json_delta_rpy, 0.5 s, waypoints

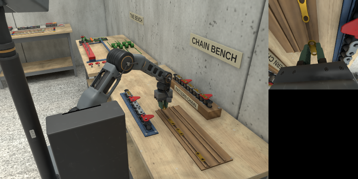R 229 -490 79, 0 0 -100, 2 100 0, 21. Base. Camera -707 47 770, 82 -31 -47, -38 -93 -4

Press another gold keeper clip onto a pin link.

{"arm": {"position": {"x": 152.3, "y": 94.8, "z": 11.7}, "rotation": {"roll": 0.3, "pitch": 0.1, "yaw": -1.5}, "grip": 0.11}}
